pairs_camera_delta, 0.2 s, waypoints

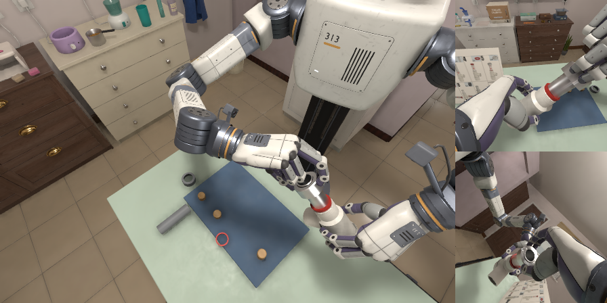R 141 53 401, 64 72 28, 67 -35 -65, 40, tips 16 19 124, 24 74 125, 6 74 125, -10 43 56, -22 42 51. L 218 142 440, -31 12 94, 59 -75 29, 44, tips 11 -17 124, 25 -76 126, 5 -77 126, -10 -42 56, -22 -41 51. Base. Camera 1529, -4 -56 -83

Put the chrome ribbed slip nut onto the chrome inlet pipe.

R: position x=+4 y=+4 z=+3 rotation rx=+1.0 ry=-1.3 rz=+0.8 grip=-15 thumb thumb_x=+4 thumb_y=+39 thumb_z=-14 index index_x=-3 index_y=-21 index_z=-6 middle middle_x=-1 middle_y=-21 middle_z=-7 ring ring_x=+0 ring_y=+0 ring_z=+0 little little_x=+0 little_y=+0 little_z=+0 | L: position x=+0 y=+0 z=+0 grip=-15 thumb thumb_x=+6 thumb_y=-40 thumb_z=-14 index index_x=-2 index_y=+20 index_z=-5 middle middle_x=+0 middle_y=+21 middle_z=-7 ring ring_x=+0 ring_y=+0 ring_z=+0 little little_x=+1 little_y=+1 little_z=+0 | base forward=+0 left=+0 turn_left=+0.0
